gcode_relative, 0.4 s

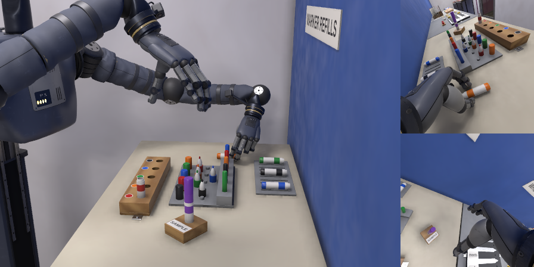R 580 -131 324, 0 0 -100, 100 0 0, 96, tips 15 -12 123, 21 106 124, 4 106 125, -13 107 122, -28 104 102. L 526 391 21, -30 -8 -95, -26 96 0, 29, tips 15 -25 124, 24 -69 126, 7 -69 125, -10 -40 66, -21 -39 59. Base. Camera 945 -867 517, -38 87 -31, 92 39 -1

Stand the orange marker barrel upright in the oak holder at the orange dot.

T2 G91 G1 X0.2 Y1.3 Z-2.8 A0.3 B0.7 C1.4 S17.1
T2 M100 (thumb) 0.2 -5.2 1.0
T2 M100 (index) 0.0 9.6 0.1
T2 M100 (middle) 0.1 6.9 0.9
